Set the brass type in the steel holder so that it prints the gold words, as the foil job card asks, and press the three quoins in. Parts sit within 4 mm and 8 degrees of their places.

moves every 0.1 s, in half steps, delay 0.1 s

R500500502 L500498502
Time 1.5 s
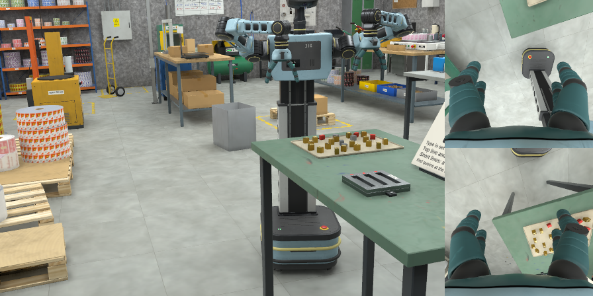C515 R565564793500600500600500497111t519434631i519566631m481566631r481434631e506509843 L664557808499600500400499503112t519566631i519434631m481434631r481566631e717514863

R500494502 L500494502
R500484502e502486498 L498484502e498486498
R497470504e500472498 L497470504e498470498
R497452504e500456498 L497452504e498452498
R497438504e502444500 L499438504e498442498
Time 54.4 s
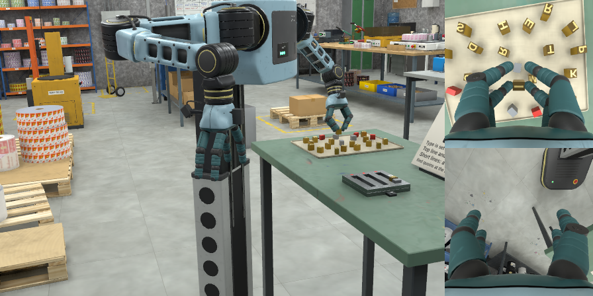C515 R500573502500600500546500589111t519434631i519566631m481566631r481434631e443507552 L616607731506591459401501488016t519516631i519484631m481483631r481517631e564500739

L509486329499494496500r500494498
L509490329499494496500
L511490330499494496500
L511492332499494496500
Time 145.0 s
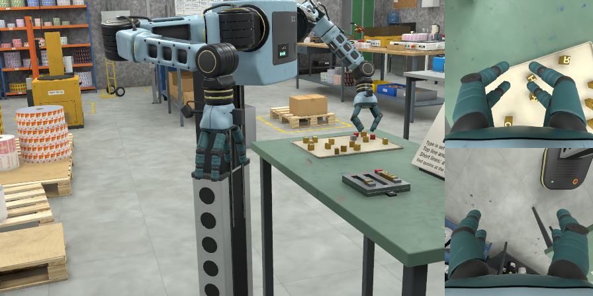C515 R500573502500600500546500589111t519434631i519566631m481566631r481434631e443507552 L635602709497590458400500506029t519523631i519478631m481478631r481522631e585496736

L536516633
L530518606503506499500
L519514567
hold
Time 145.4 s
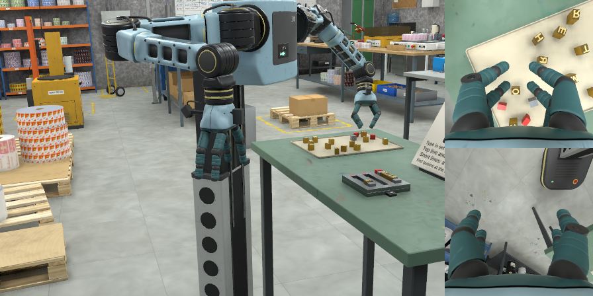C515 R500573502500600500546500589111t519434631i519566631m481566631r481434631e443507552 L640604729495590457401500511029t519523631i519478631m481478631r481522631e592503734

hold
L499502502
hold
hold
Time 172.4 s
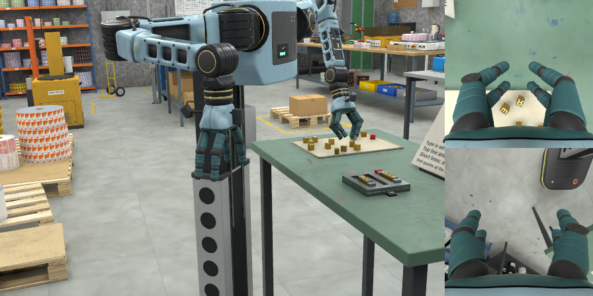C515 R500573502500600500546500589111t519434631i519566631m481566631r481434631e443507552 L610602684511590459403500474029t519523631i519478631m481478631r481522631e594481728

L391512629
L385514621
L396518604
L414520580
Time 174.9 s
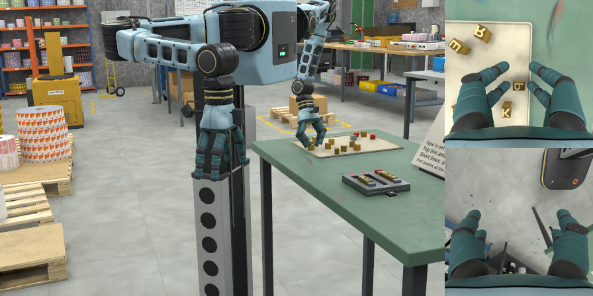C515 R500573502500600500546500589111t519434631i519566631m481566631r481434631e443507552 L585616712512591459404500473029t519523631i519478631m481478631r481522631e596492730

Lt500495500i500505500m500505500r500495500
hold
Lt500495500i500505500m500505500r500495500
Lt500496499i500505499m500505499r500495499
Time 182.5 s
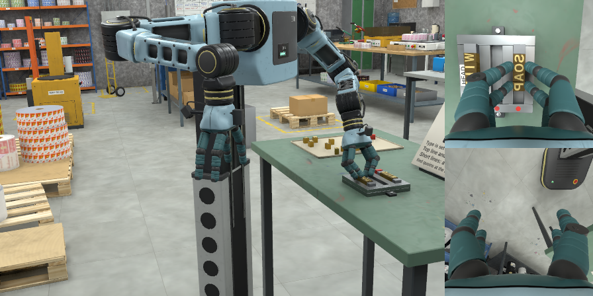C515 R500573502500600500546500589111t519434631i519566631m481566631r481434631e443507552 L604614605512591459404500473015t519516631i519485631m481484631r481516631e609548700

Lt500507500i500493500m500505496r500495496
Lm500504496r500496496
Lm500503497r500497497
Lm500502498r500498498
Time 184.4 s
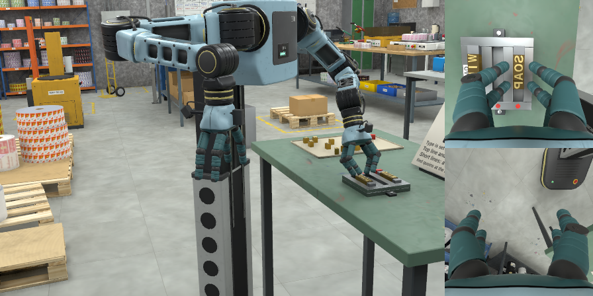C515 R500573502500600500546500589111t519434631i519566631m481566631r481434631e443507552 L604611604512591459404500473029t519523631i519478631m481478631r481522631e610547701

L544460614
L555472645
L559480661500502500500
L558486665500502500500
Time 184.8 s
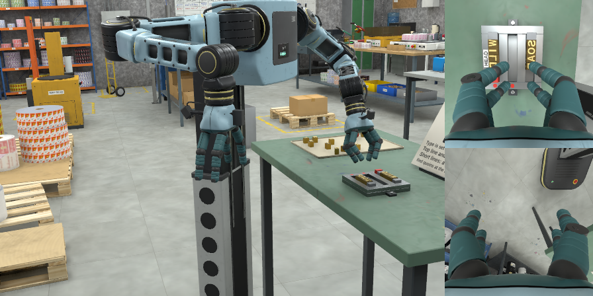C515 R500573502500600500546500589111t519434631i519566631m481566631r481434631e443507552 L609604618511591459403500474029t519523631i519478631m481478631r481522631e609534714

L557488667500504500500
L553492665
L551494667
L548494668500502500500e442380526
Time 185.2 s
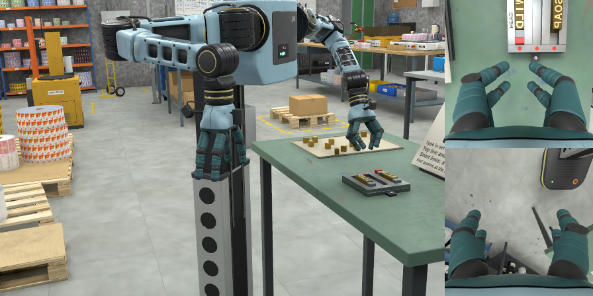C515 R500573502500600500546500589111t519434631i519566631m481566631r481434631e443507552 L617602644510591459403500476029t519523631i519478631m481478631r481522631e601510729

L546496669500502500500
L545496671
L543498672501502498500
L539498671
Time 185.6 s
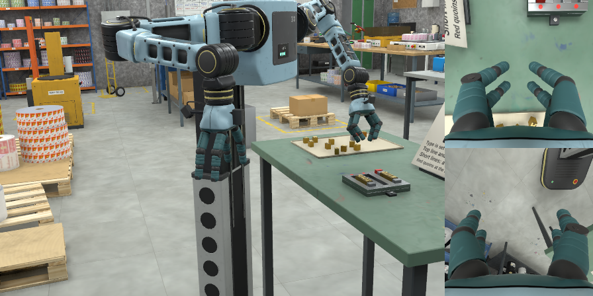C515 R500573502500600500546500589111t519434631i519566631m481566631r481434631e443507552 L624602670509591459403499477029t519523631i519478631m481478631r481522631e592492732

L532498671499502497500
L525502669
L520504670496504499500
L517508669
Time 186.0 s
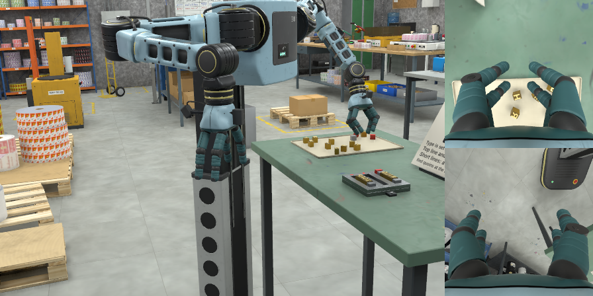C515 R500573502500600500546500589111t519434631i519566631m481566631r481434631e443507552 L630601698509591459403500478029t519523631i519478631m481478631r481522631e582490735

L514510670
L513512672501504498500e498548508
L511514660e507552504
L508518636e521552500
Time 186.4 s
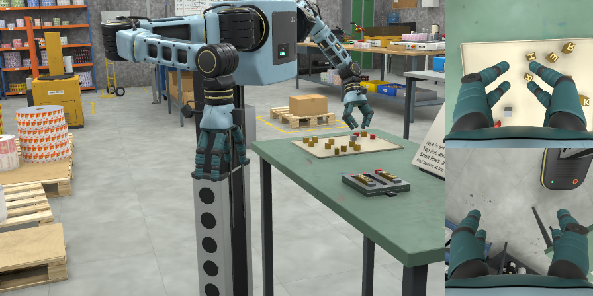C515 R500573502500600500546500589111t519434631i519566631m481566631r481434631e443507552 L632603725509590458402500479029t519523631i519478631m481478631r481522631e579495737

L504518600e530542497
L505514558e522528496
Le513516498
L502502507
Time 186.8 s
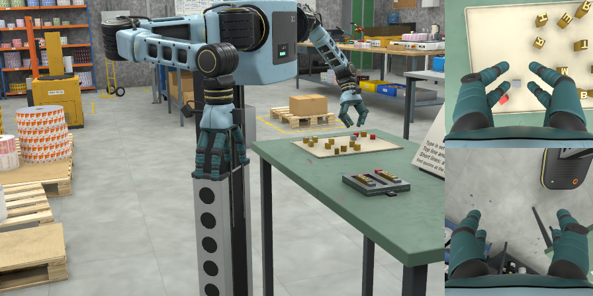C515 R500573502500600500546500589111t519434631i519566631m481566631r481434631e443507552 L633606744509590457402500480029t519523631i519478631m481478631r481522631e582503737

hold
hold
hold
hold
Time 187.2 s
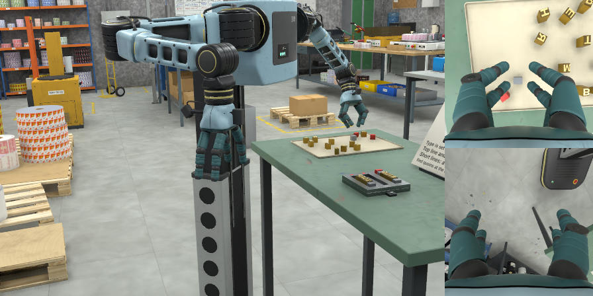C515 R500573502500600500546500589111t519434631i519566631m481566631r481434631e443507552 L633606745509590458402501480029t519523631i519478631m481478631r481522631e583503737

hold
L501500496
hold
hold
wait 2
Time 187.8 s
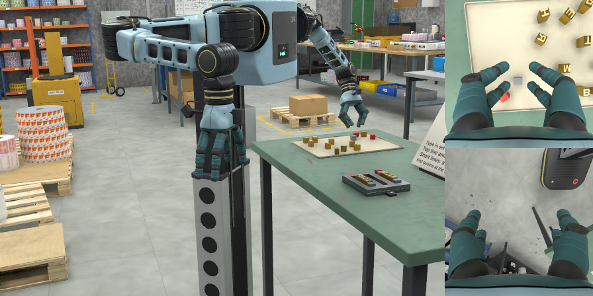C515 R500573502500600500546500589111t519434631i519566631m481566631r481434631e443507552 L633606744509590458402501480029t519523631i519478631m481478631r481522631e583503737

hold
Le484510505
Re502504501 L500498500e469524507
Le456536507
L498498499e451546508
Le455548505
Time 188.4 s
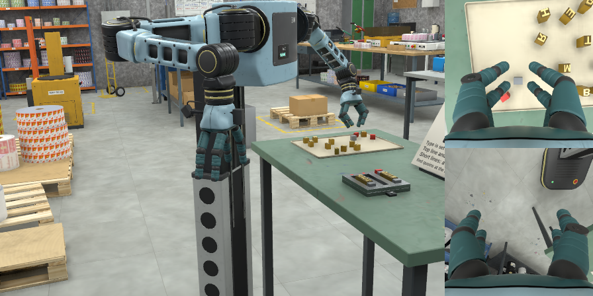C515 R500573502500600500546500589111t519434631i519566631m481566631r481434631e443508552 L633606745509590458402501480029t519523631i519478631m481478631r481522631e579506738

Le454556500
Le455562496
L501500498e456568493
Le462572488
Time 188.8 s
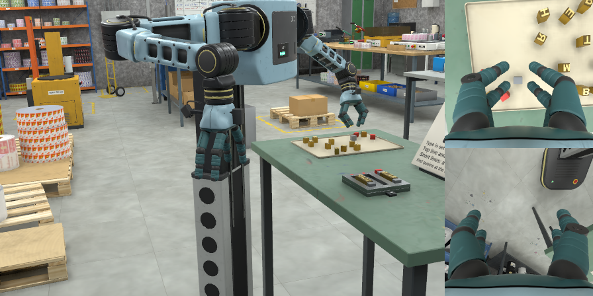C515 R500573502500600500546500589111t519434631i519566631m481566631r481434631e443507552 L633606745509590458402501480029t519523631i519478631m481478631r481522631e572514738

Le467574484
Le472580477
Le478582470
L501504498502500501500e485582466
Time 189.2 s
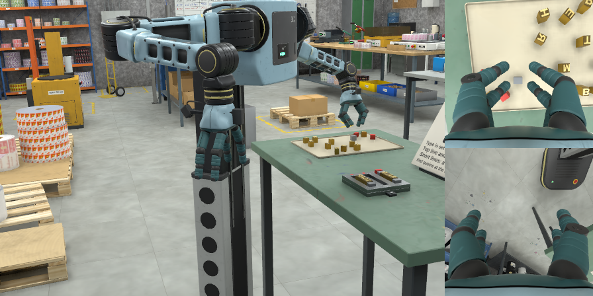C515 R500573502500600500546500589111t519434631i519566631m481566631r481434631e443507552 L633606744509590458402501480029t519523631i519478631m481478631r481522631e566526736

L503522499e501566471
L504542499e514552475
L504554499e521536479
L502554501e522526484
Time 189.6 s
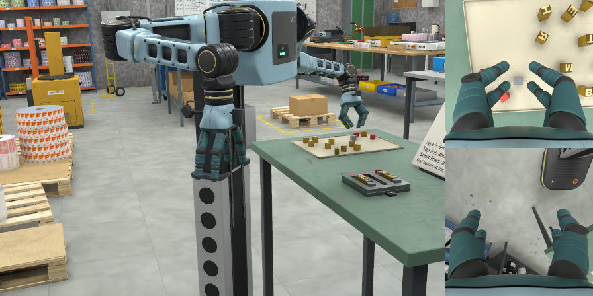C515 R500573502500600500546500589111t519434631i519566631m481566631r481434631e443507552 L633609744509590458402501480029t519523631i519478631m481478631r481522631e565537731

L502544501502498501500
L500532500
L501518498
hold
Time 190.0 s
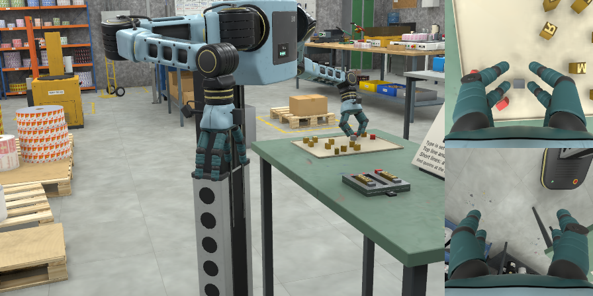C515 R500573502500600500546500589111t519434631i519566631m481566631r481434631e443507552 L634616744509591458402500480029t519523631i519478631m481478631r481522631e568540729

hold
Lt500495500i500505500m500505500r500495500
hold
Lt500495500i500505500m500505500r500495500
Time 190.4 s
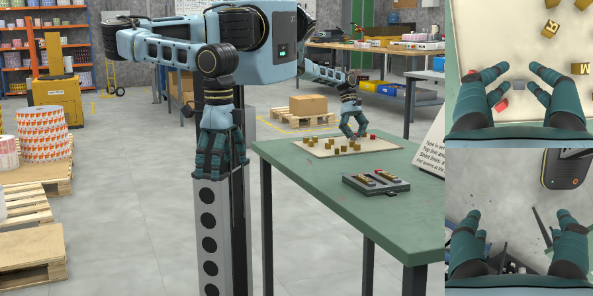C515 R500573502500600500546500589111t519434631i519566631m481566631r481434631e443507552 L634617744509591459402500479027t519522631i519479631m481479631r481522631e568541729

Lt500499500i500502500m500502500r500498500
Lt500493497i500511496m500511496r500489496
Lt500487494i500520491m500521491r500479491
Lt500485493i500523489m500524488r500476488
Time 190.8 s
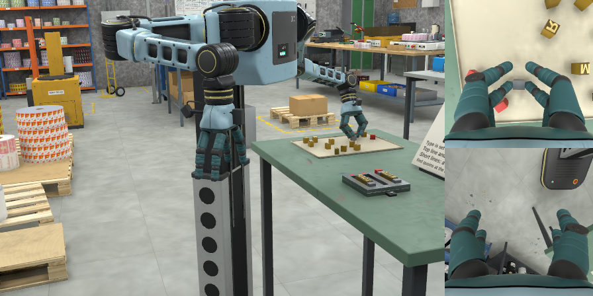C515 R500573502500600500546500589111t519434631i519566631m481566631r481434631e443507552 L634617744509591459402500479015t519516630i519485630m481483631r481517631e568541729

Lt500491496i500514493m500522490r500478490
Lt500498500i500503499m500516493r500484493
Lt500508504i500487505m500500501r500500501
Lt500508504
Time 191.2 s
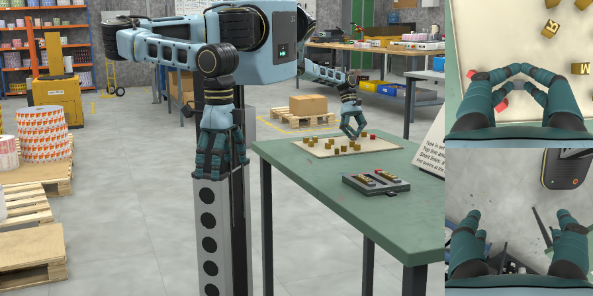C515 R500573502500600500546500589111t519434631i519566631m481566631r481434631e443507552 L634617744509591459402500479000t519509628i519496626m481484630r481516630e568541729

Lr500499501
Li500495502
L500498500i500499501m500502500r500497500
L500488500m500503500
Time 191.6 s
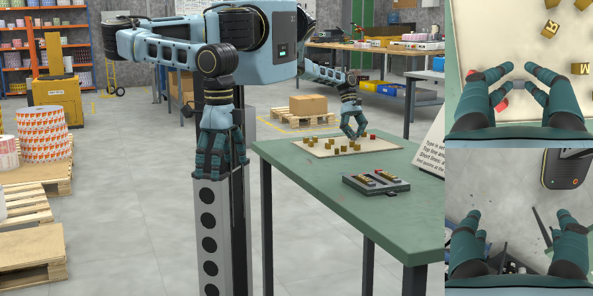C515 R500573502500600500546500589111t519434631i519566631m481566631r481434631e443507552 L634617744509591459402500479015t519516631i519484631m481483632r481517632e568541729

L500474500r500496499
L501456498
L495442488500508500500m500504499
L484444449499534502500m500504498
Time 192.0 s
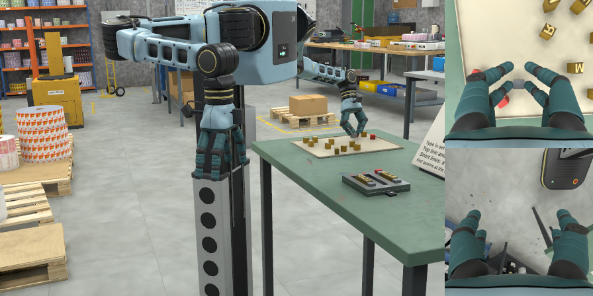C515 R500573502500600500546500589111t519434631i519566631m481566631r481434631e443507552 L634614745509591459402500479015t519516631i519484631m481483632r481517632e567540730

L470452407499564502500r500496498
L462466373501588504500m500505498r500495498
L456476359501600504500e489484509
L454484354500604506500m500505498e502486507
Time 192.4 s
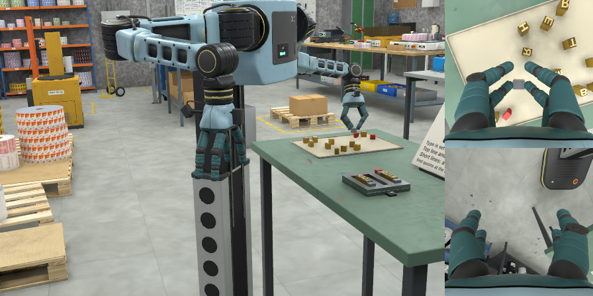C515 R500573502500600500546500589111t519434631i519566631m481566631r481434631e443507552 L630606734498591459400500505015t519516631i519485631m481483632r481517632e563536731

L454488354499604504500e517486507
L454490354499604504500m500506498r500495498e531484508
L453492355501604504500
L458490359503606503500r500494498e598422522
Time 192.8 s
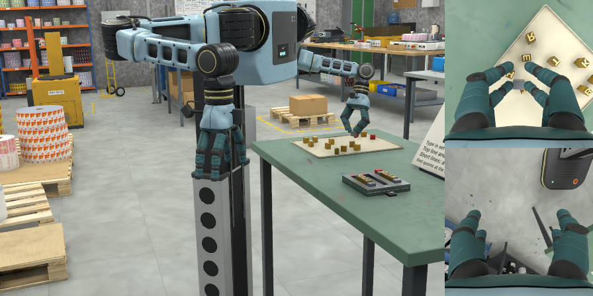C515 R500573502500600500546500589111t519434631i519566631m481566631r481434631e443507552 L622604709472591470422497563015t519516631i519485631m481483631r481517631e564534733

L458492359503606503500e652374516
L456496359503604505500e692360489
L453500355500604506500m500507498
Re502500501 L451502355501604504500r500493498e701416408
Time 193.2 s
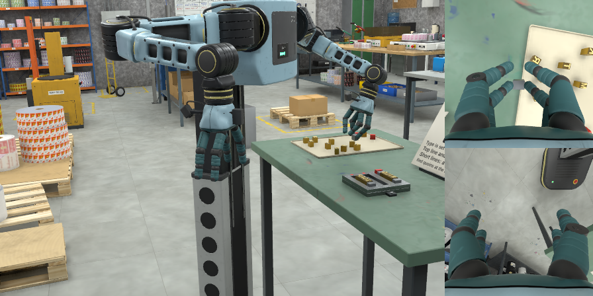C515 R500573502500600500546500589111t519434631i519566631m481566631r481434631e443507552 L617603691462592490462494592015t519516631i519485631m481483631r481517631e583518735

L453500355501604504500
L455502356501604503500
Re498500499 L457502355501604503500e628536351
L459504355502604501500m500508497
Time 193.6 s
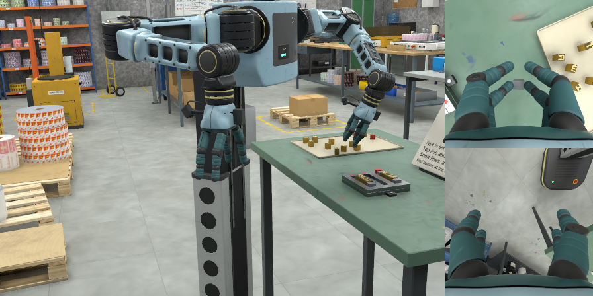C515 R500573502500600500546500589111t519434631i519566631m481566631r481434631e443507552 L611603669461591515517491598015t519516631i519485631m481483631r481517631e614506718

L458504353500604500500
L462506354499604497500r500492497
L464508355499602497500
L466510353501602498500
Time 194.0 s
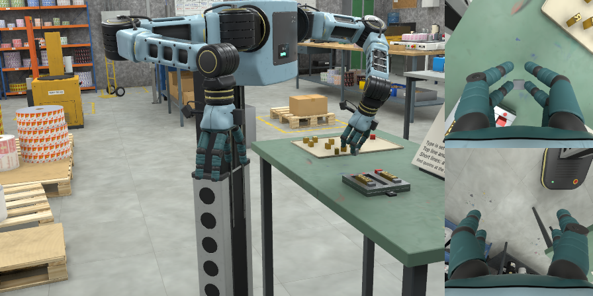C515 R500573502500600500546500589111t519434631i519566631m481566631r481434631e443507552 L605604645478590538572489569015t519516631i519485631m481484631r481517631e630514692

L466512355501592496500
L467514372499566497500m500508497
L471516397e476522382
L482512436m500509497r500491497
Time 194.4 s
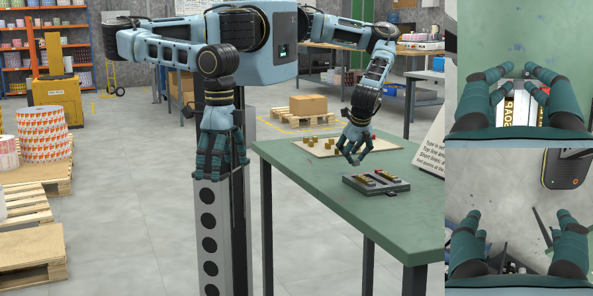C515 R500573501500600500546500589111t519434631i519566631m481566631r481434631e443507552 L600606623498590544595487529015t519516631i519485631m481484631r481516631e632520661

hold
hold
hold
L499500502
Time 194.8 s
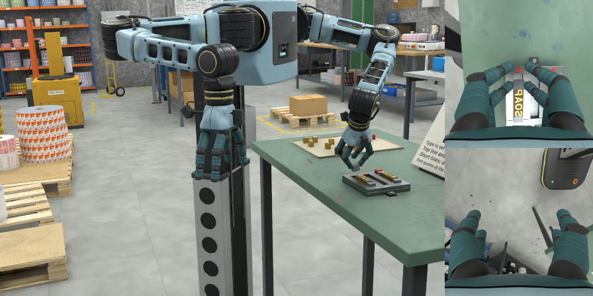C515 R500573502500600500546500589111t519434631i519566631m481566631r481434631e443507552 L599607617500590544596488526015t519516631i519485631m481484631r481516631e629522653

hold
Lm500510497
Lr500490497
L498500506
L500500508
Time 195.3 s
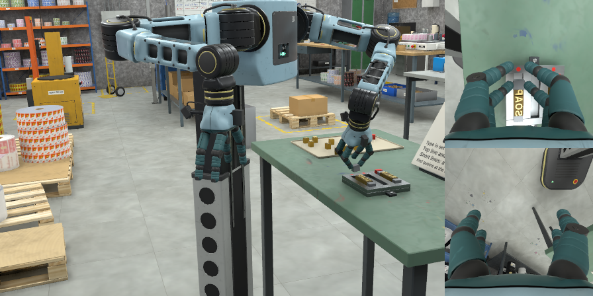C515 R500573502500600500546500589111t519434631i519566631m481566631r481434631e443507552 L599607616500590543596488526015t519516631i519485631m481484631r481516631e629522653

hold
hold
hold
Lm500511497
Lr500489497
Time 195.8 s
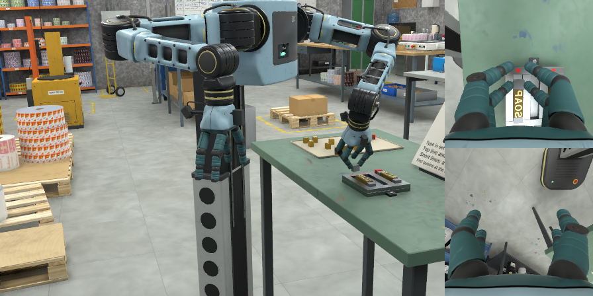C515 R500573502500600500546500589111t519434631i519566631m481566631r481434631e443507552 L599607617500590543596488526015t519516631i519485631m481484631r481516631e629522653

hold
L499502502m500511496r500489496
L502506501
L503510499
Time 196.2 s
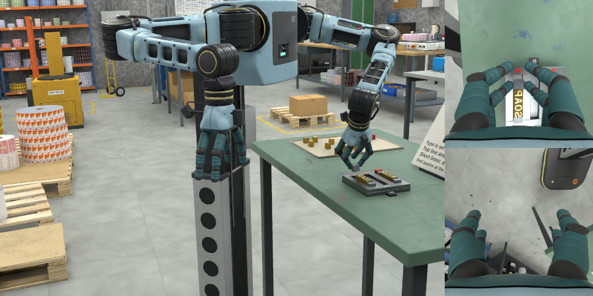C515 R500573502500600500546500589111t519434631i519566631m481566631r481434631e443507552 L599607617500590543596488526015t519516631i519485631m481484632r481516632e629522653

L505512497
L505512497
L504512499m500511495
L502514501r500489495
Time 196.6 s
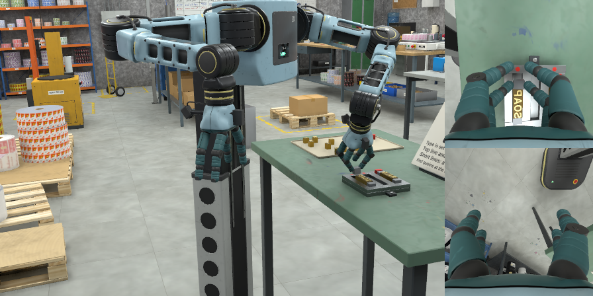C515 R500573502500600500546500589111t519434631i519566631m481566631r481434631e443507552 L600609616500590543596488526015t519516631i519485631m481484632r481516632e629523653

L501514503
L499514502500500500500m500512495
L499512502r500488495
L496510501
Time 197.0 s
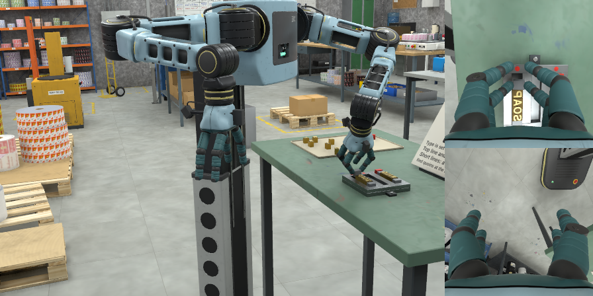C515 R500573502500600500546500589111t519434631i519566631m481566631r481434631e443507552 L600612616500590543596488526015t519516631i519485631m481484631r481516631e629524652

L494506500m500512496
L496504501499500504500
L500504500497500510500
L506506500495500515500r500488496
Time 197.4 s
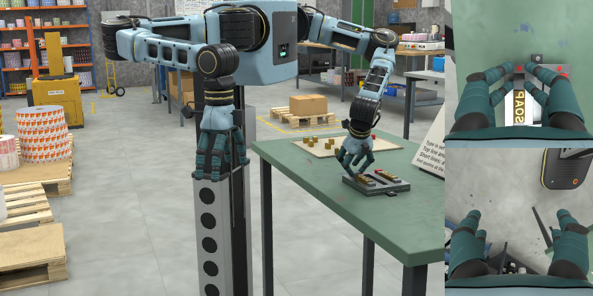C515 R500573502500600500546500589111t519434631i519566631m481566631r481434631e443507552 L599613616499590543596488526015t519516631i519485631m481484631r481516631e628525652

L509506499494500519500
L509506499495500517500
hold
Lr500487496
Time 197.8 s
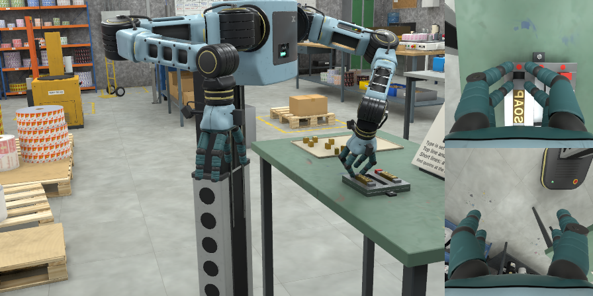C515 R500573502500600500546500589111t519434631i519566631m481566631r481434631e443507552 L601614615491591541596498526015t519516631i519485631m481484631r481516631e629526654

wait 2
Lm500513495r500487495
hold
Lt500507500i500493500m500505496r500495496
Lm500504496r500496496
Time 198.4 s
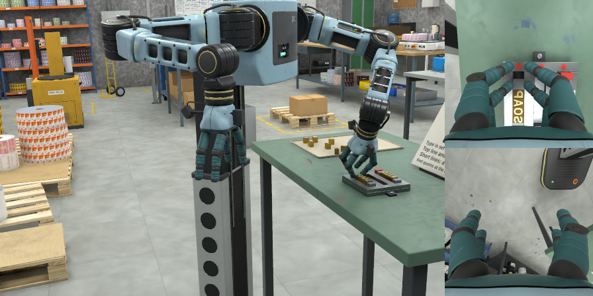C515 R500573502500600500546500589111t519434631i519566631m481566631r481434631e443507552 L601614615489591541596499526016t519516631i519484631m481484631r481516631e629526655

Lt500505500m500503497r500497497
Lm500502498r500498498
Lm500502499r500499499
Lm500501499r500500499
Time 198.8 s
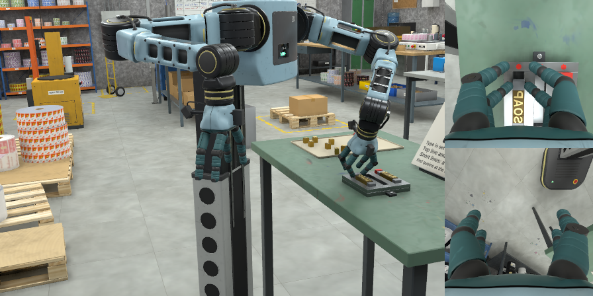C515 R500573502500600500546500589111t519434631i519566631m481566631r481434631e443507552 L601614615489591541596499526028t519523631i519478631m481483629r481517629e629526655

Lm500499500
Lr500501500
Lm500497501r500503501
Lm500496502r500504502
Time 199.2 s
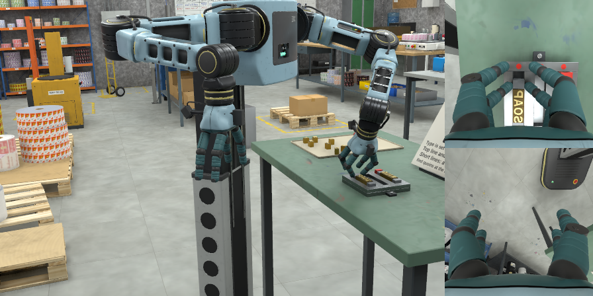C515 R500573502500600500546500589111t519434631i519566631m481566631r481434631e443507552 L601614615489591541596499526029t519523631i519478631m481482629r481517629e629526655

Lm500496502r500504502
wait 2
L499490504499500502500
L499478504
L499460504
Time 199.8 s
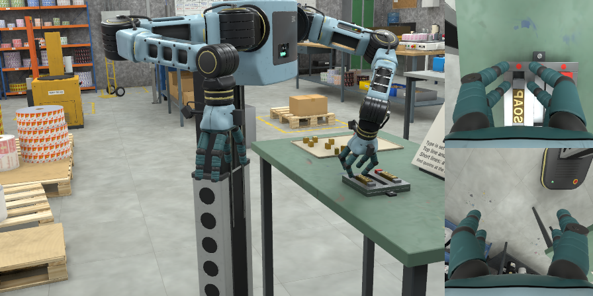C515 R500573502500600500546500589111t519434631i519566631m481566631r481434631e443507552 L601614615489591541596500526029t519523631i519478631m481478631r481522631e629526655

L503448511500502500500
L517446552500506500500e520458550
L536454599500512500500e523450593
L553466640500518500500e519448627
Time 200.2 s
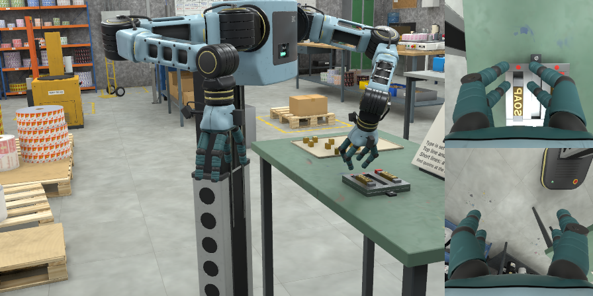C515 R500573502500600500546500589111t519434631i519566631m481566631r481434631e443507552 L601607617489591540597500525029t519523631i519478631m481478631r481522631e631522658

L559476659500520500500e507450647
L561484666502522501500e492454655
L561488668502522501500e471466667
L561490666502522501500e448482674
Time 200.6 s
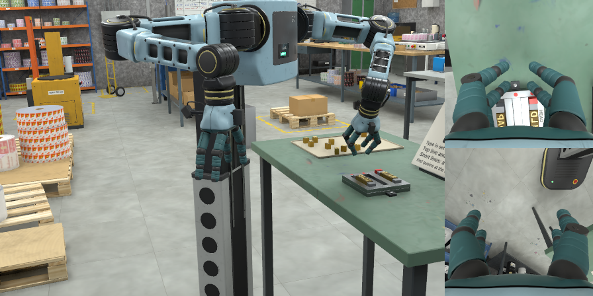C515 R500573502500600500546500589111t519434631i519566631m481566631r481434631e443507552 L610603639493591541599500516029t519523631i519478631m481478631r481522631e633514680

L561492668502520501500e424492677
L561494668503520499500e403498669
L562496672503522499500e387494655
L563498673503522497500
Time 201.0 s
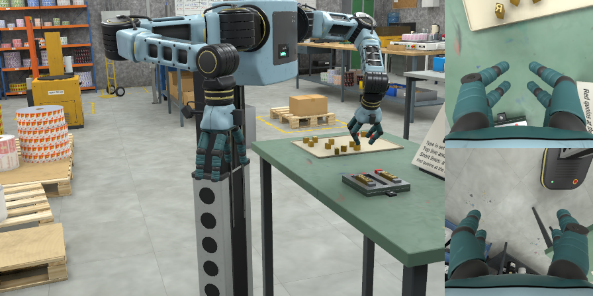C515 R500573502500600500546500589111t519434631i519566631m481566631r481434631e443507552 L620601665497591541600501505029t519523631i519478631m481478631r481522631e623511707

L563500673503522499500
L564500671503522499500
L564502671503522499500
L564502671503522499500
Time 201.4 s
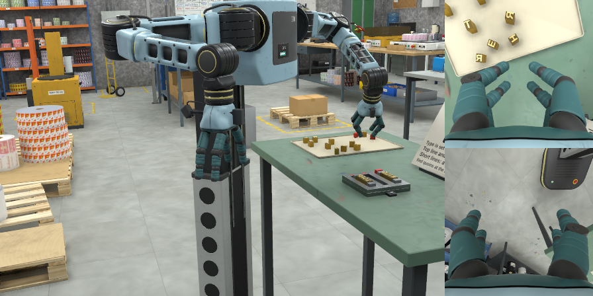C515 R500573502500600500546500589111t519434631i519566631m481566631r481434631e443507552 L629601688502591541600500495029t519523631i519478631m481478631r481522631e604509727

L563504673503522497500
L563506673503522497500e426492529
L563508673503522497500e443496520
L564510671503522499500e465500512
